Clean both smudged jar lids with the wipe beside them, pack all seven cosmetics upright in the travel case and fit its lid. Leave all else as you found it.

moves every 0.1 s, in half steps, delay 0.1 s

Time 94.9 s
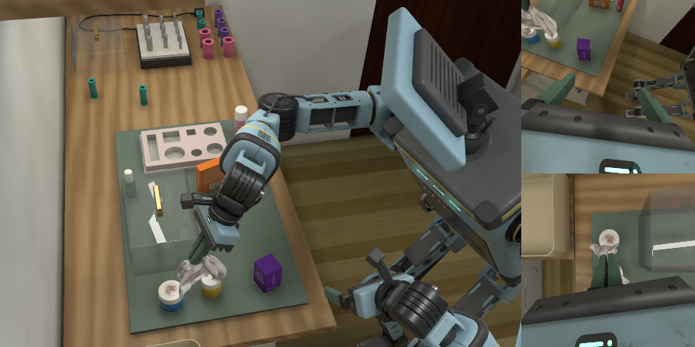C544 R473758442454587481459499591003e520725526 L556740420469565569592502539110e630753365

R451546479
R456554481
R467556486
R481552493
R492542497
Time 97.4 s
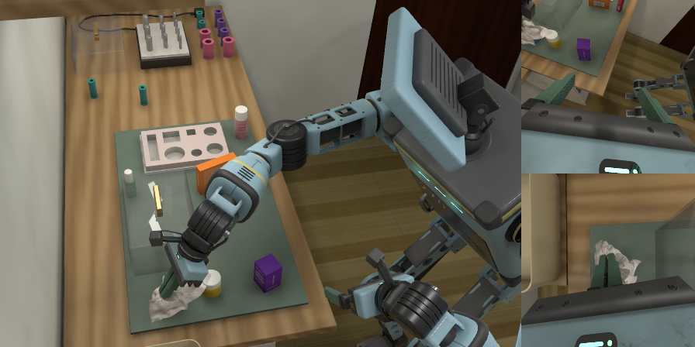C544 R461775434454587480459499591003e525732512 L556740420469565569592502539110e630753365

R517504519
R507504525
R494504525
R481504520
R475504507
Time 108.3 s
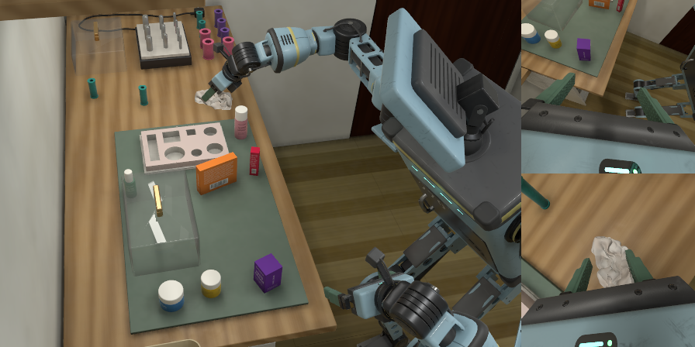C544 R473780627452582530552499585060e575730628 L556740420469565569592502539110e630753365

R514412478500498500500e508506503
R528424450500492500500
R541446426500488500497
R549458414500486500500
R551462411500486500500e510500502
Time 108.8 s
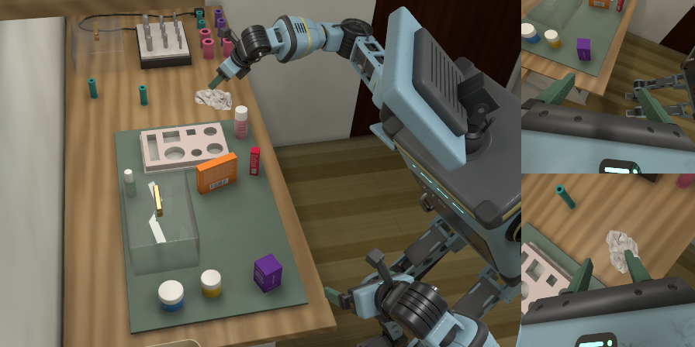C544 R481762613449582527546500589057e579730630 L556740420469565569592502539110e631753365

R551464411499486498500e503504501
R551462411499488498500e492502497
R549462410500488500500e485498496
R548472412500486500500e482500495
R534500436499490498500
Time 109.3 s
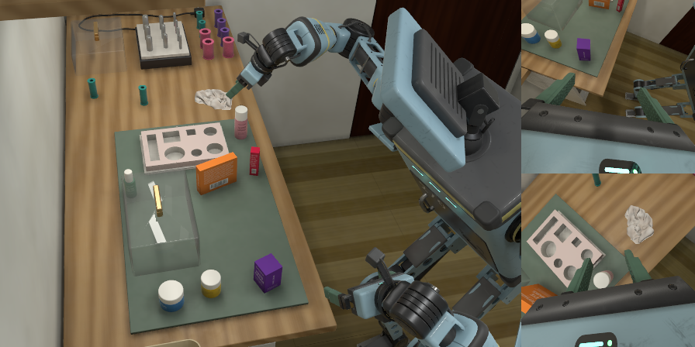C544 R495752587446581520534499594057e577730629 L556740420469565569592502539110e630753365

R519526465499494498500
R507526486
hold
R502502499
hold
R500504500
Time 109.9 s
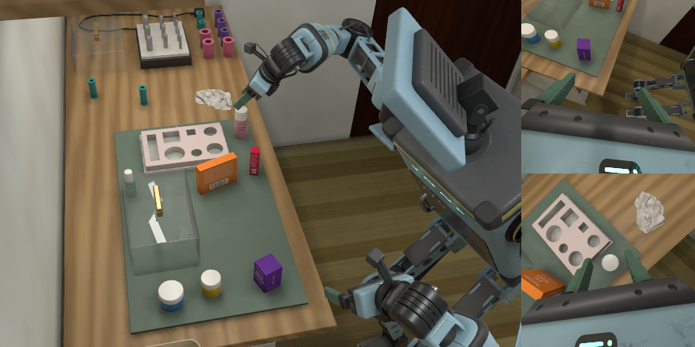C544 R496756584446582519532499595057e577730629 L556740420469565569592502539110e630753365

R497514499
R499526498
R499536498502498499500
R500542500
R500540500500500500500
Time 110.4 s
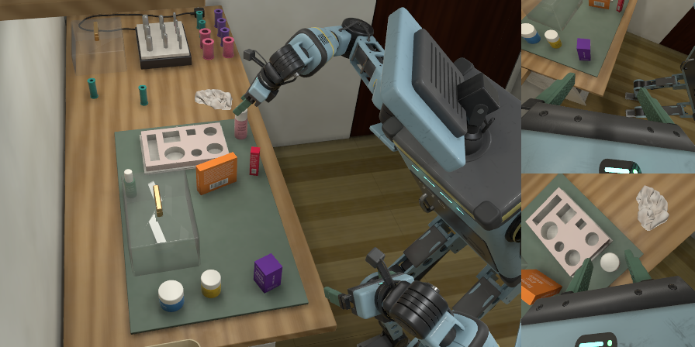C544 R496763584446582519532498595057e578730629 L556740420469565569592502539110e630753365

R500532500
R500520500
R500512500
hold
hold
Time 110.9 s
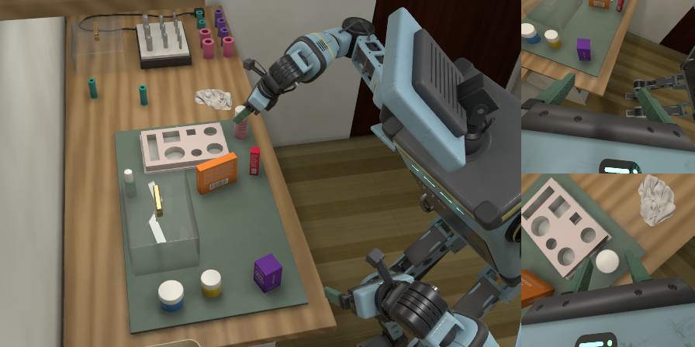C544 R496769584446582519532499595057e579729630 L556740420469565569592502539110e630753365

R500500500500500500476
hold
hold
hold
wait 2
R500480500500500500497e497506499
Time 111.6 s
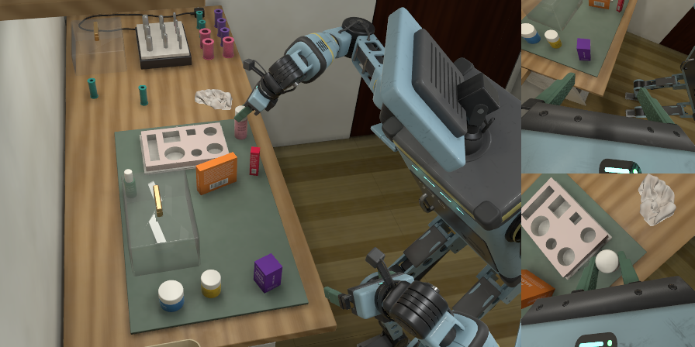C544 R496769584446582519532499595035e579729630 L556740420469565569592502539110e630753365

R497458499e489506496
R482438495500498500500e472506491
R463430491500496500500
R437442487500492500500
R420464484500490500500
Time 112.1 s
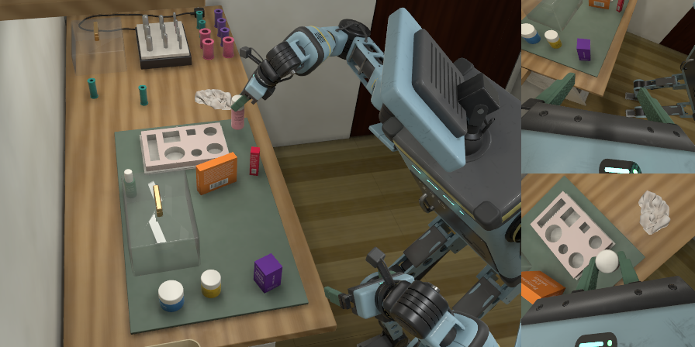C544 R488754582446582517529499596035e570730627 L556740420469565569592502539110e630753365

R420494484500492500500
R430516486501494502500
R458534490501496502500
R485538496
R498526501
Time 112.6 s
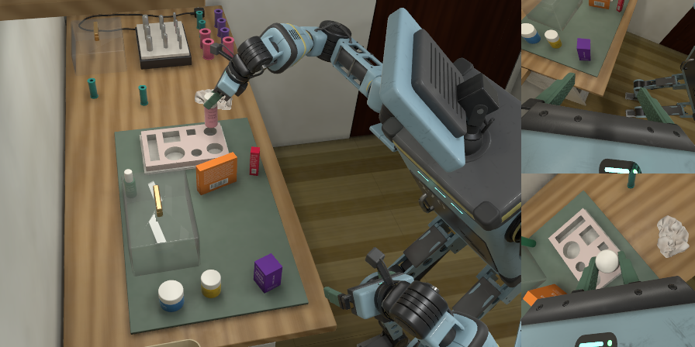C544 R474758580445582515524499597035e561729623 L556740420469565569592502539110e630753365

R501510502
hold
hold
R500506500
R500510500
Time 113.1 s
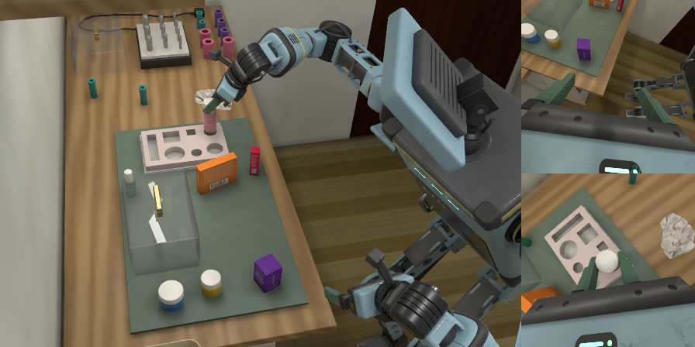C544 R474760580445582515524499597035e561729623 L556740420469565569592502539110e630753365

R500512500
R502512499
R502514499
R500516500
R500520500
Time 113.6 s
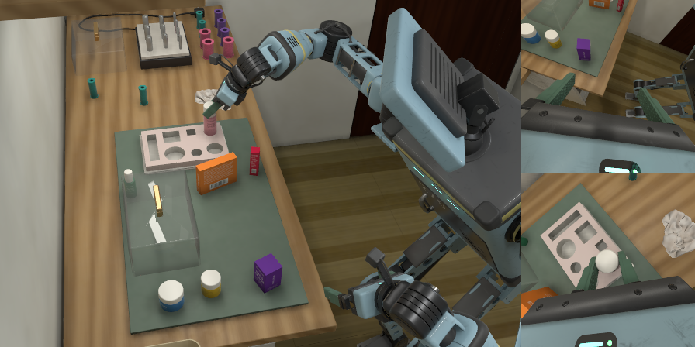C544 R474764580445582515524499597035e562729623 L556740420469565569592502539110e630753365

R500522500
R500516500
R501510502
hold
R500502500
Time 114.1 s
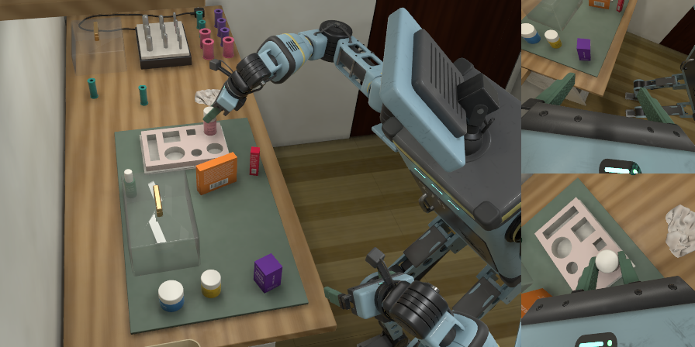C544 R474768580444582515524499597035e562729623 L556740420469565569592502539110e630753365

hold
hold
R500502500500500500511
hold
hold
R500500500
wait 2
R500480500
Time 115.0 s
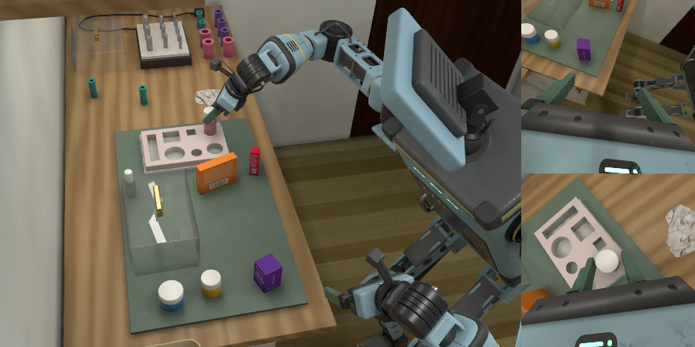C544 R474768580444582515524499597046e562729623 L556740420469565569592502539110e630753365

R502458499
R507434492499498498500
R516422482
R534434463499496494500
R552460445500494491500
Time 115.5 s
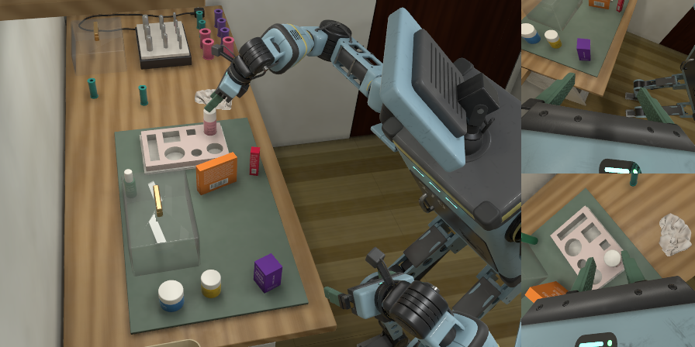C544 R478752576446583513522499597046e560728622 L556740420469565569592502539110e630753365

R563490436499492489500
R566514433499492487500
R566528433499492487500
R567530430497492488500
R566530433497492488500
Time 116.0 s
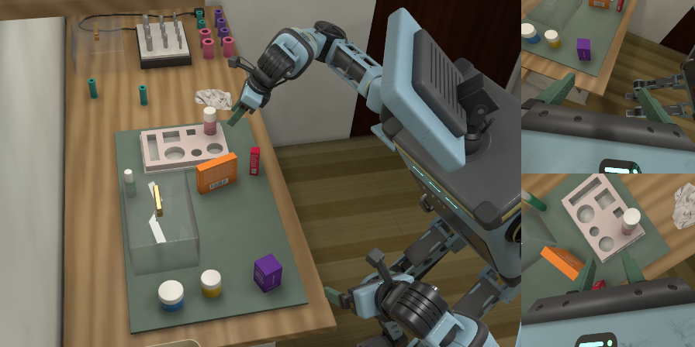C544 R495755557454588508515499599046e555728619 L556740420469565569592502539110e630753365

R563530436499492489500
R551524448499494489500
R537516461498496492500
R519510480
hold
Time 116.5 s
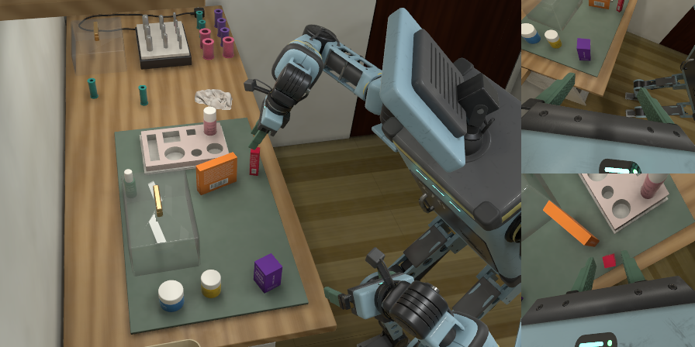C544 R507760545460591505510499599046e549728615 L556740420469565569592502539110e630753365

hold
hold
hold
R499514498
R499528498
R500540500
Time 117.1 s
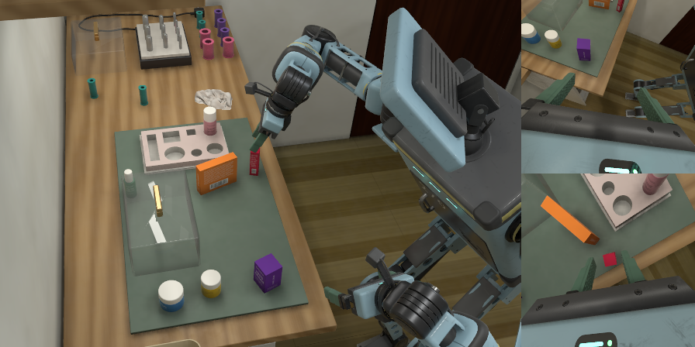C544 R507763545460591505510499599046e549729615 L556740420469565569592502539110e630753365

R500546500
R500544500
R500534500
R500522500
R500512500
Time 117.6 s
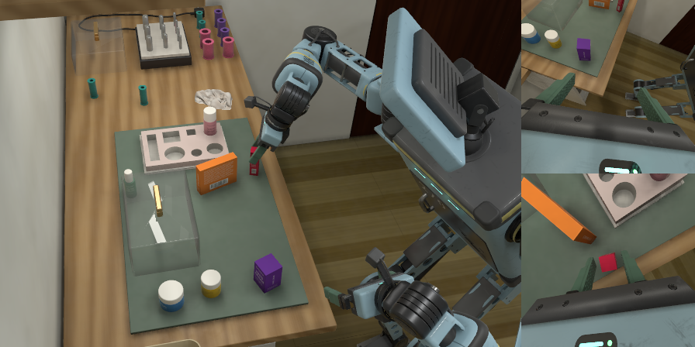C544 R507773545460591505510499599046e550730616 L556740420469565569592502539110e630753365

hold
hold
R500500500500498500476
hold
R500500500500500500500
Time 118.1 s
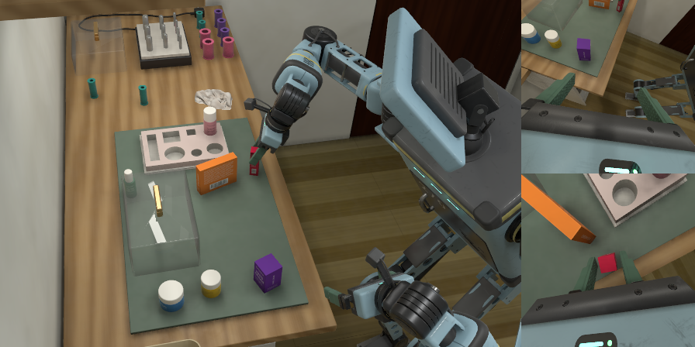C544 R507774545460591505509499600026e551730616 L556740420469565569592502539110e630753365

hold
hold
hold
R498476501
R493452503500498500500
R474434516500494500500
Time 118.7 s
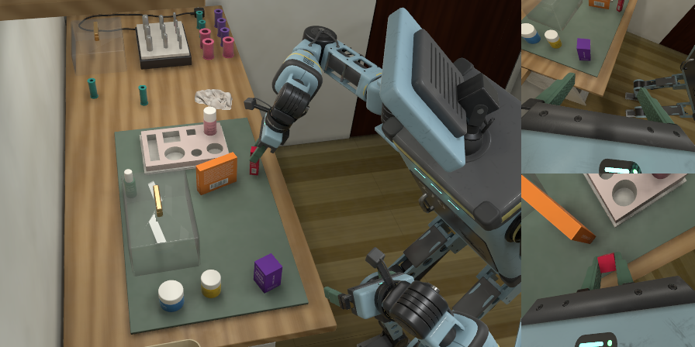C544 R506770545460591505510499600023e550729616 L556740420469565569592502539110e630753365

R453426532500490500500
R440426543500488500500
R433428546500486500500
R431432547500486500500
R429434546500486500500
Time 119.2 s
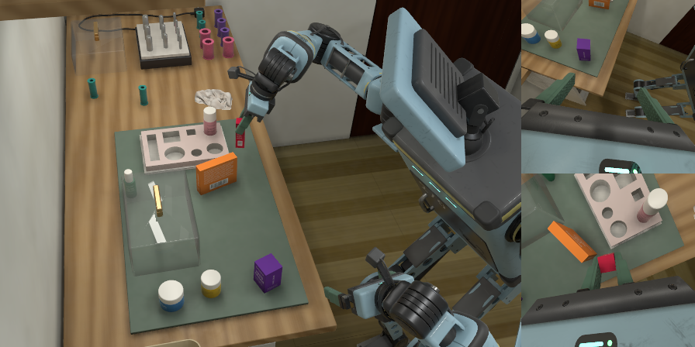C544 R492751555460592501499499600023e552727617 L556740420469565569592502539110e630753365

R429436546501486502500
R429438548501486502500
R430448549501486502500
R429462548501486502500
R430492545501486502500
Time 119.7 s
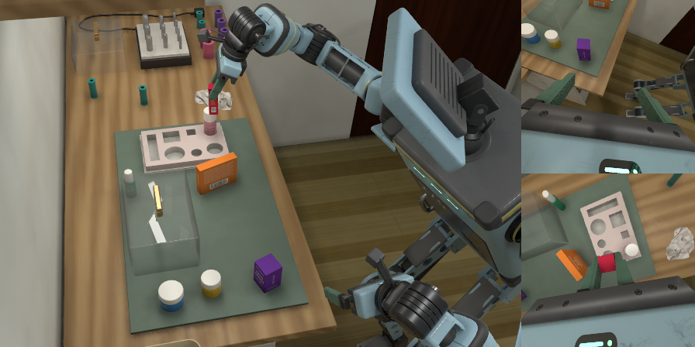C544 R474736568461592495486499599023e546726612 L556740420469565569592502539110e630753365

R438520542501486502500e495498494
R453546532501490502500e503504503
R470562520501494502500e511508510
R481572511e515512513
R490570507e518508516
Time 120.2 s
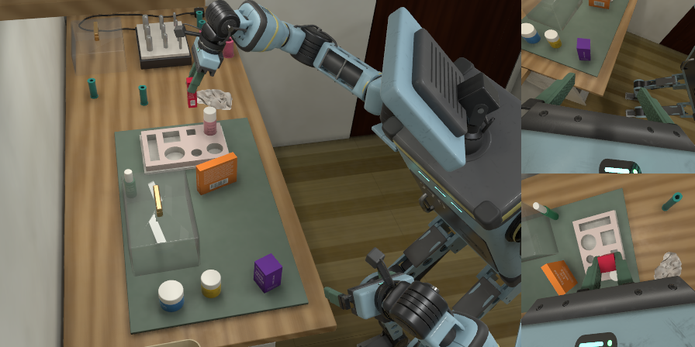C544 R461745576461592491477499597023e546728613 L556740420469565569592502539110e630753365

R497568503500500500500
R500566500
R500562500
R500550500
R500530500
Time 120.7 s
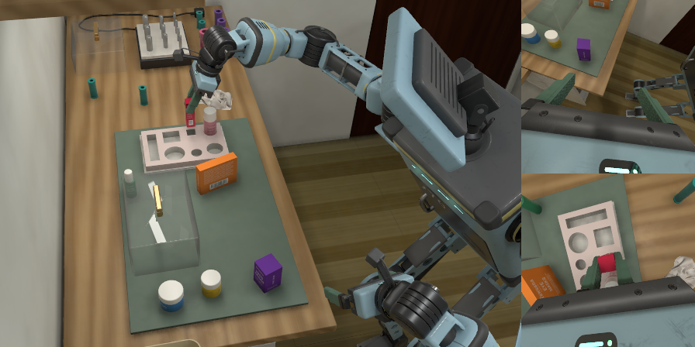C544 R461763577461592492477499597023e550729616 L556740420469565569592502539110e630753365

hold
hold
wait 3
R500498500
hold
hold
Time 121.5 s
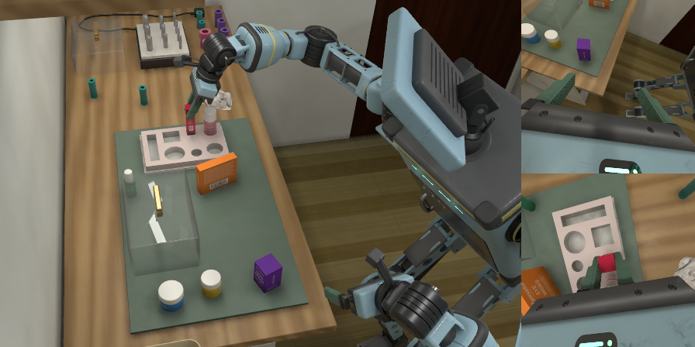C544 R461765577461592491476499597023e550729616 L556740420469565569592502539110e630753365

hold
R500504500
R501510502
R501512502
R500512500
R500516500
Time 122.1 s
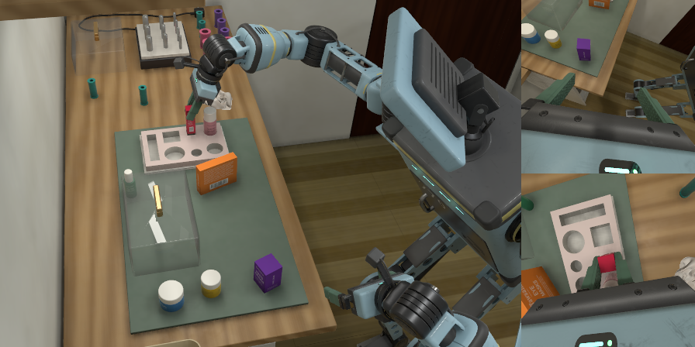C544 R461767577461592491476499597023e551729616 L556740420469565569592502539110e630753365

R500518500
R500520500
R500522500
R501518502
R500510500
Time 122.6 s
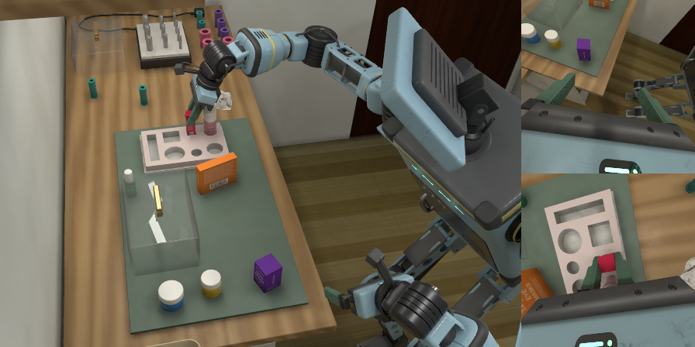C544 R461772577461592491476499597023e551730617 L556740420469565569592502539110e630753365

hold
hold
R500502500500500500511
hold
hold
